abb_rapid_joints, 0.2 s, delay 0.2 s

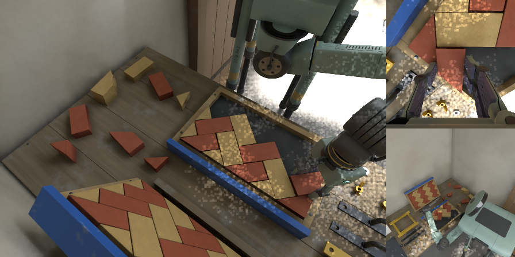R joints -91 105 69 117 66 101 25, 568 191 910, 0 -1 -100, -83 -55 0, 50. Torso joints 547. Base. Camera 860 20 1454, -48 -23 -84, -42 91 -1
MoveAbsJ [-91.3,104.9,68.5,117.0,66.1,101.2,25.4], vmax, fine, tool0;
g_MoveTo 50.2;
Set_torso [547.4];
Set_base [0.0,0.0,0.0];

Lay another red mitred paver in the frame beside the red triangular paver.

g_MoveTo 64.4;
Set_base [0.1,0.0,0.0];
